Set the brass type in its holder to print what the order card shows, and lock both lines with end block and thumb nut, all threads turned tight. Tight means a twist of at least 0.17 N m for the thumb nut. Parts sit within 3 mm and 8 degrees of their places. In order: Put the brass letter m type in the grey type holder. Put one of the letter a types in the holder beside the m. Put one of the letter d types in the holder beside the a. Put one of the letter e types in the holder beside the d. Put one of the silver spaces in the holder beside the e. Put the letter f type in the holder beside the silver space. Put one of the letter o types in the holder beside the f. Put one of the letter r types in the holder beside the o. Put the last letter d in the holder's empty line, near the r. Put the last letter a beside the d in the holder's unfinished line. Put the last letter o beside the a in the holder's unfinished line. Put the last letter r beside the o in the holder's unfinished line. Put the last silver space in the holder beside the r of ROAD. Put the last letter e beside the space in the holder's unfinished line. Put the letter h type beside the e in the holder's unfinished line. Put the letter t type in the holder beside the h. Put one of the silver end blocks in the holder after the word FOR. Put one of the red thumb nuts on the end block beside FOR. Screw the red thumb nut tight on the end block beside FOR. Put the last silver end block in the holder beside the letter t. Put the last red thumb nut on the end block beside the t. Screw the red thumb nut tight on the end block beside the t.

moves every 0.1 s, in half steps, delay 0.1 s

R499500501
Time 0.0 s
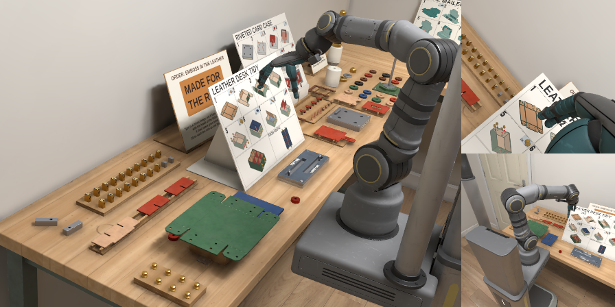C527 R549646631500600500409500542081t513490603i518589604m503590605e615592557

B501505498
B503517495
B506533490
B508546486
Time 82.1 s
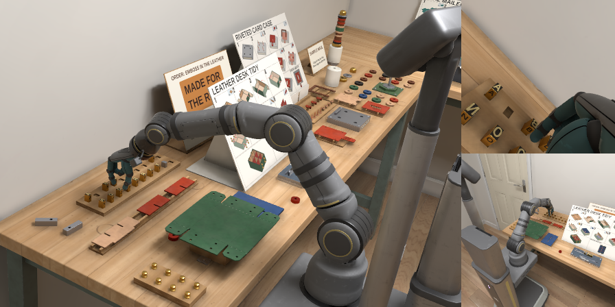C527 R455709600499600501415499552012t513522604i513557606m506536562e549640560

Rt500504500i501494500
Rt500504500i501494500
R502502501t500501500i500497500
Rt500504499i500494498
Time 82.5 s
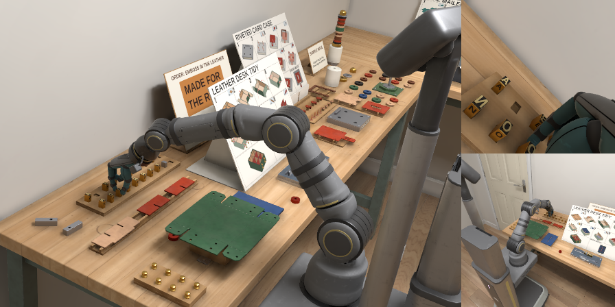C527 R455713599499600501415499552005t513526605i513550606m506537562e548640560

Rt500509497i501491496m500500498
Rt501511496i502489495m500500497
Ri502490496
R500488503t501512496i502489496m500500497
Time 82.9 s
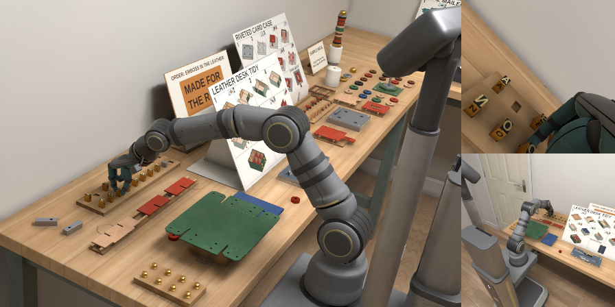C527 R455713599499600500415499552003t513527604i513549605m506537560e548641560

R502474501t501512497
R503452503m500500497
R513438503
R543438508
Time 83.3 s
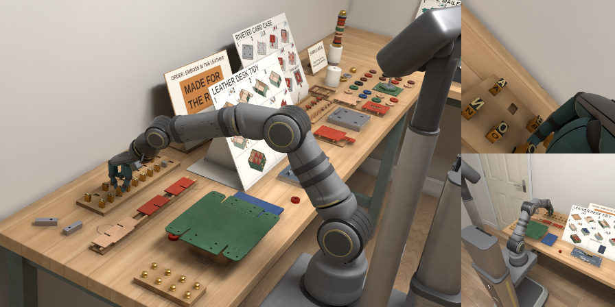C527 R455710600499600501415499552003t513527604i514549605m506537557e549640560

R581450513500502500500m500500498
R614464517501504498500
R629474520501506498500
R635480520501508498500m500501498
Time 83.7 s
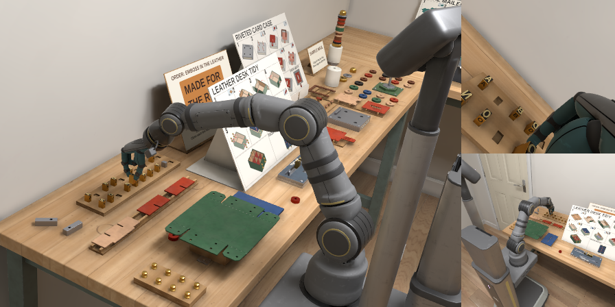C527 R465701601499600501415499553003t513527605i514549605m506537555e558633558

R638482520501508498500
R641484519
R639484521503504497500
R640486524
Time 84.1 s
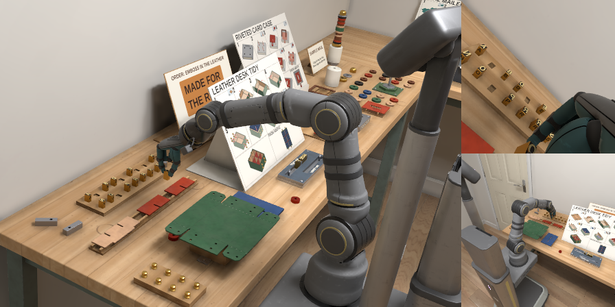C527 R487698604499600502417498556003t513527605i514549605m506538553e573626551

R637486527
R639488531
R638488535500500497500
R634490543501500496500
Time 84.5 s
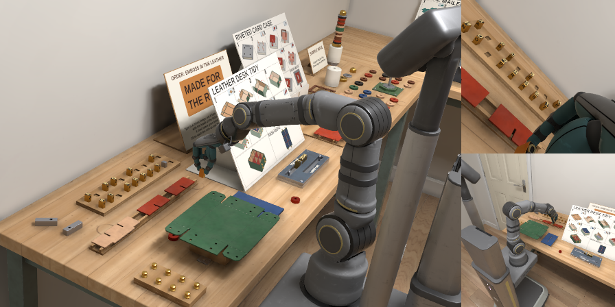C527 R509696608500600503418498557003t513527605i514549605m506538553e585624542

R630494550
R627498560503500497500
R623502568
R619504577
